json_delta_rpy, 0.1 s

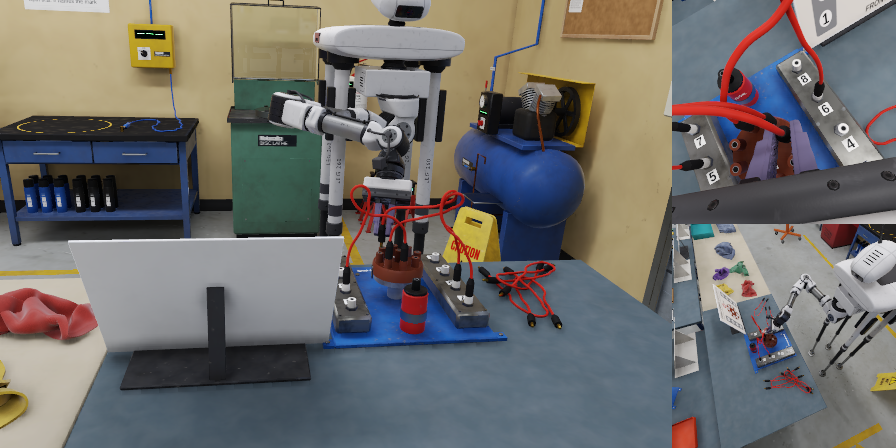R 734 -137 181, 55 -19 -81, -33 -94 0, 16. Base. Camera 1870 -416 605, -93 14 -33, 14 99 4

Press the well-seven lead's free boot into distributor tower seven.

{"arm": {"grip": 0.00}}
